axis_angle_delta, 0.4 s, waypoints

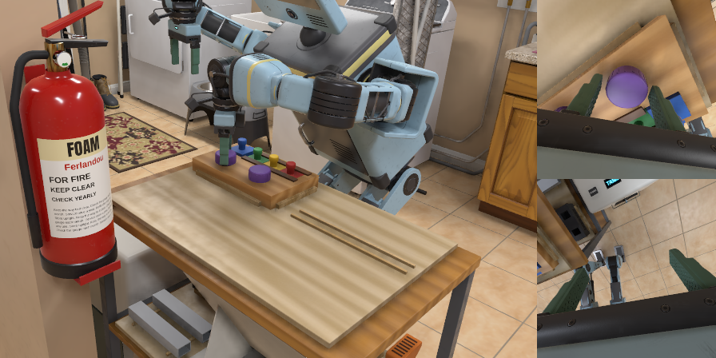R 394 -271 1017, 0 0 -100, 0 -100 0, 110. L 457 62 876, 0 0 -100, -60 -80 0, 64. Base. Camera 1115 1125 1415, -54 -72 -44, -81 58 5

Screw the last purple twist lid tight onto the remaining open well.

right position: 0.0 0.0 0.0
left position: 0.0 0.0 -0.1; rotation: 0.00 0.00 1.00 3.5; gripper: 4.0
base: 0.0 0.0 0.0
